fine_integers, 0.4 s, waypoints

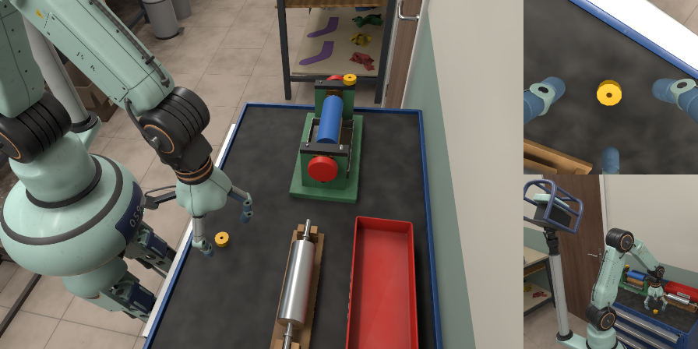R 368 -144 1015, 3 -1 -100, 17 99 0, 86, tips 0 -53 147, 43 25 147, -44 25 147. Base. Camera 542 -523 1572, -13 67 -74, 99 6 -12
36824,-14422,101494,2668,30987,-57,8647,0,-5334,14700,4307,2464,14708,-4403,2520,14688,0,0,0

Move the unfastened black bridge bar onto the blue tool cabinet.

41589,-12158,108107,2672,31086,-134,11532,0,-6490,14644,5617,3245,14638,-5694,3320,14677,-5,-15,0
